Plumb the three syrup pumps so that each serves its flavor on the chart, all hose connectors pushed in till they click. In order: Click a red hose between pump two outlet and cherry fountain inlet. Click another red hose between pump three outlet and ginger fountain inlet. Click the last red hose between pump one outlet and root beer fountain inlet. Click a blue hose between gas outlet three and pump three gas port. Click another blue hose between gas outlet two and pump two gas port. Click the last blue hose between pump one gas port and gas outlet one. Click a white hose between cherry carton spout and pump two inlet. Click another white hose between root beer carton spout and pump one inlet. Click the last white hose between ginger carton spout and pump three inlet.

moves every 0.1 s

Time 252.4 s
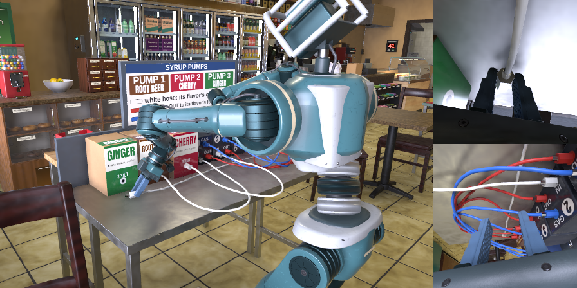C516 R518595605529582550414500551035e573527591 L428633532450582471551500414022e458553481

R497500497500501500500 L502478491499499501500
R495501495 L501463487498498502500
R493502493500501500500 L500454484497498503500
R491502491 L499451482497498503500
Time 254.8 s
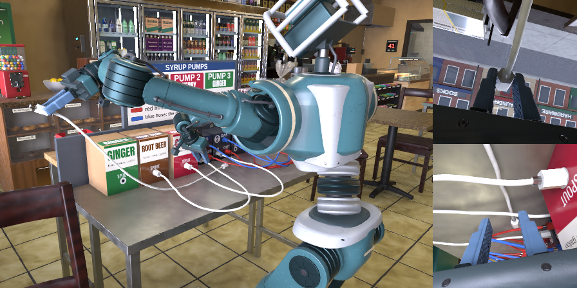C516 R489616580534582546420500560035e542548562 L393543454437552442567500426022e458521418

R497507497 L478484468498499503500
R498505499 L485489478498499502500
R499503499 L492493487
L497498495500500501500
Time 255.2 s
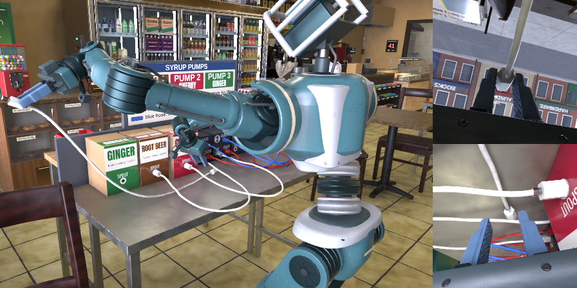C516 R488618580534582546420500560035e541550560 L386537444437549440569499427022e459523414

L499500499
hold
hold
hold
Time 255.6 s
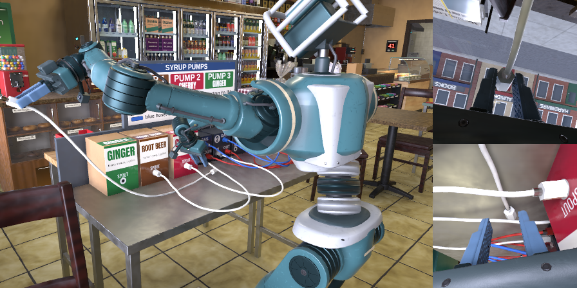C516 R488618579534582546420500560035e541550560 L386538443436548440569500427022e459523413

R500500501500498500500 L499500499
R501500502500496500500 L497500497
R503501505500492500500 L493500494
R504502506500489500500 L490500491
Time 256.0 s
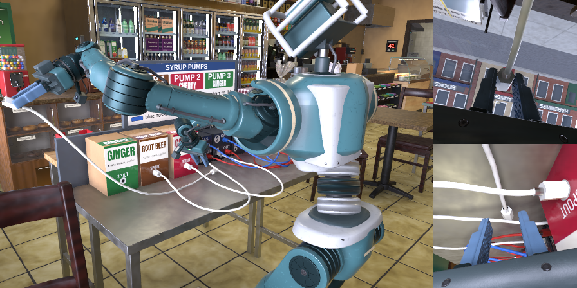C516 R489618581530582549415500552035e543549563 L384537441436548440569500427022e459523413

R505501507500488500500 L489500489
R505501507500488500500 L489500490
R504501505500491500500 L492499493
R502500504500494500500 L495499496
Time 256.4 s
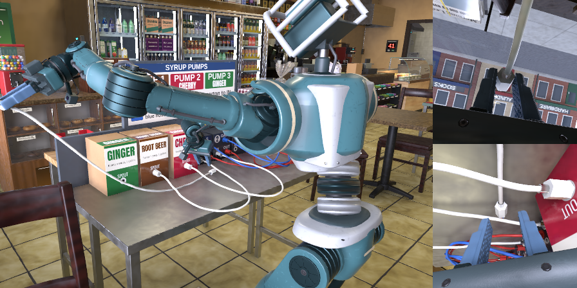C516 R491619583523582553408500540035e547545570 L380538438436549440569500427022e460524412

hold
L499500499
hold
hold
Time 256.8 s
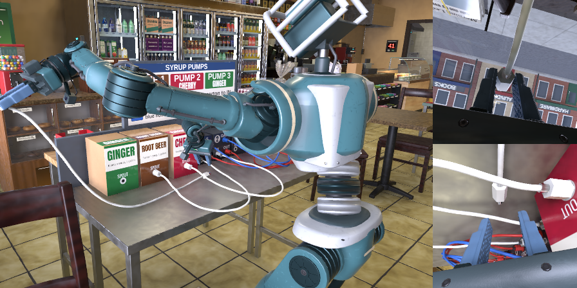C516 R491619584521582553407500537035e547545570 L379537437436548440569500427022e460524412

hold
R500503499500502500492 L503500502
R499505498500504500500 L505500505
R498509497500508500500 L509500509
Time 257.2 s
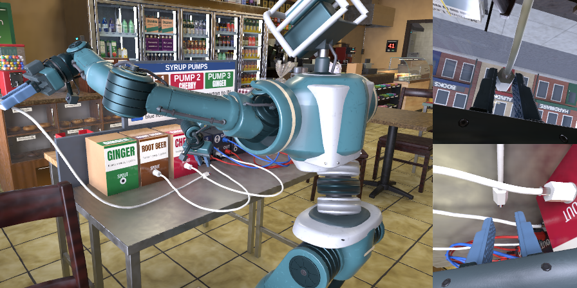C516 R491620583524582552409500541027e546546569 L381537439436548440569500427022e460524412

R497513497500512500500 L514500513
R498515497500515500500 L519500517
R499515498500514500500 L521500519e500492505
R502518502500508500500 L519500518
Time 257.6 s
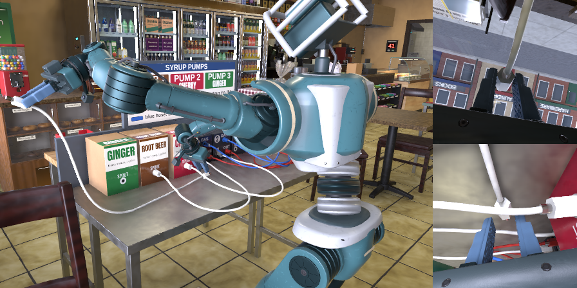C516 R490627582534582546419500559027e542554561 L389537446436548440568500427022e459522414

R505519506500503500500 L516500515
R505516507 L511500510
R504511506 L506500506
R502505503 L503500503
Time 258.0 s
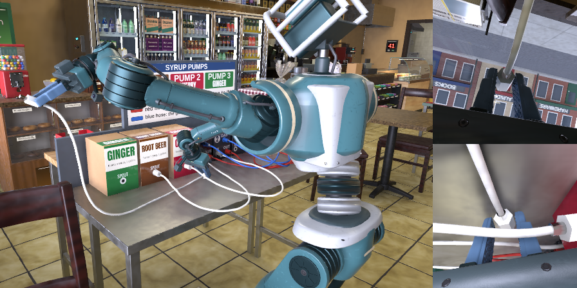C516 R492633585534582546420500560027e543559560 L393537450436548440569500427022e459521416

R501502501
hold
hold
R500500500500500500473
hold
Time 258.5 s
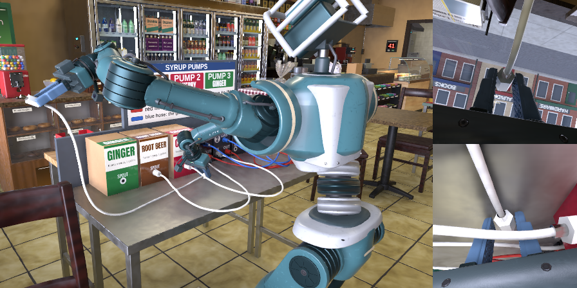C516 R492633585534582546420500560026e543559560 L393537450436548440569500427022e459521416

hold
hold
R500498500 L500501501
R500491499 L502504504500503499500
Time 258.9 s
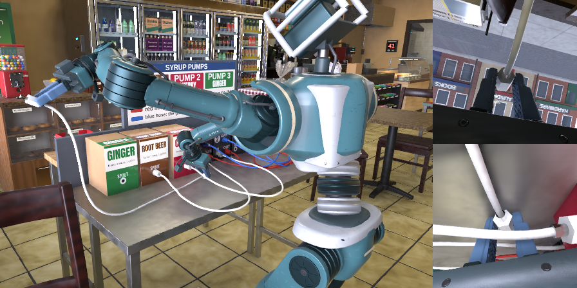C516 R492633585534582546420500560021e543559561 L393537450436548440569500427022e459521416

R500482497 L506507509500506498500
R500468495500498500500 L510513517500511496500
R498457494500496499500 L513518524500515495500
R496451495500495499500 L516521527500517494500
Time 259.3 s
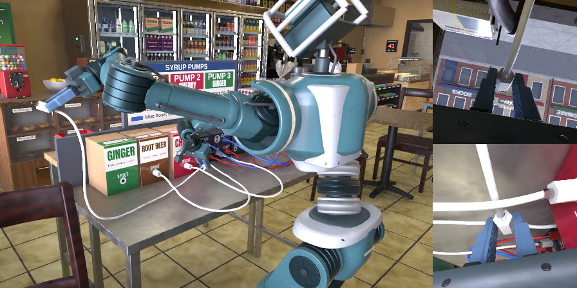C516 R492620583533582547418500557021e544549565 L397543457430552450557497418022e459523414

R495450495500494499500 L517522528500518494500
R497452498500492499500 L517522528500518494500
R500458502500490498500 L516522528500518494500
R506466509500488498500 L516521528500518494500
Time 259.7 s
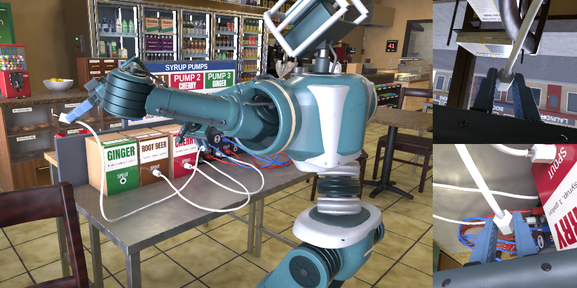C516 R491600582529581552411502546021e546536569 L404552470424558470532493406022e459525413

R513473515500486498500 L517521528500518494500e500502500
R520481522500484498500 L518521528500518494500e500502499
R525487527500483497500 L518521527500518494500e499506500
R528491531500482497500 L517521526500517494500e498508500
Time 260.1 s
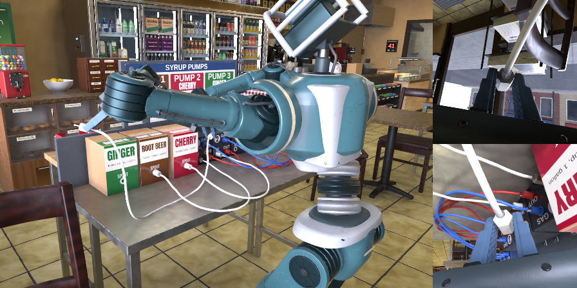C516 R499591591518580557403505524021e558526580 L411562482424565490505491401022e459527412

R530494532500482497500 L516520526500517495500
R532497533500482497500 L516519526500517495500
R532498533500482497500 L517519525500517494500
R531498533500482497500 L517519525500517494500
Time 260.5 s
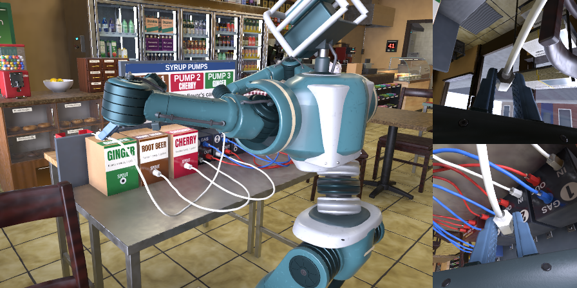C516 R512589606505579561400509496021e578521592 L419570493430571509479491403022e458529413

R531498532500482497500 L517519525500516495500
R531499530500482497500 L518519525500516495500
R530499529500481497500e551497509 L518519525500516495500
R530500529500481497500 L518520525500516495500
